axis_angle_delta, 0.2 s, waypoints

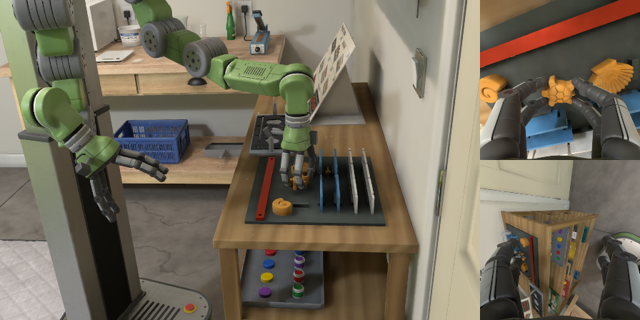R 335 -313 128, 56 22 -80, -73 -32 -60, 126, tips 18 -74 147, 18 74 147, -18 74 147, -18 -74 147. L 595 16 37, 1 0 -100, 7 100 0, 34, tips 19 25 146, 18 -25 146, -18 -26 146, -18 26 146. Base. Camera 947 -1100 640, -38 82 -42, 92 39 -6

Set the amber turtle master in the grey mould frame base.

right position: 0.0 0.0 0.0; index: 0.0 0.0 0.0
left position: -0.2 0.4 3.1; rotation: 0.39 0.68 0.63 0.4; gripper: 1.9; thumb: 0.0 -1.7 -0.6; index: 0.0 2.5 -0.9; middle: 0.0 2.6 -0.9; ring: 0.0 -2.7 -1.0
